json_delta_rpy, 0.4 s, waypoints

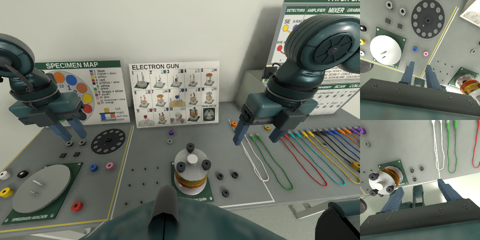R 298 -216 216, 0 1 -100, 1 -100 -1, 88. L 374 270 190, 0 0 -100, 16 -99 0, 29. Base. Camera 112 -8 465, 73 -6 -68, -9 -100 0

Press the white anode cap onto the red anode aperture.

{"right": {"position": {"x": -0.3, "y": -3.7, "z": -3.1}, "rotation": {"roll": -0.5, "pitch": -0.2, "yaw": -0.7}}, "left": {"position": {"x": 0.1, "y": 0.2, "z": 0.0}}, "base": {"forward": 0.0, "left": -0.1, "turn_left": 0.0}}
